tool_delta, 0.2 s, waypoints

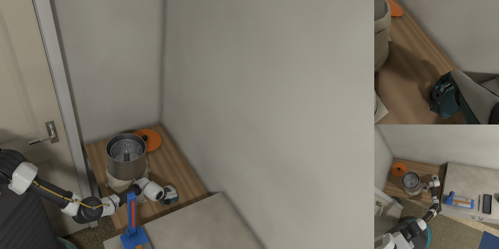R 2 1371 925, 0 100 0, 68 0 74, 28, tips 15 27 123, 21 69 125, 4 71 125, -12 66 122, -27 68 109. Base. Camera 1390, 5 67 74, 100 -8 0

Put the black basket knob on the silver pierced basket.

R501502484500500500485t501509498i500491498m501495499r500498500l500498500 B500500500
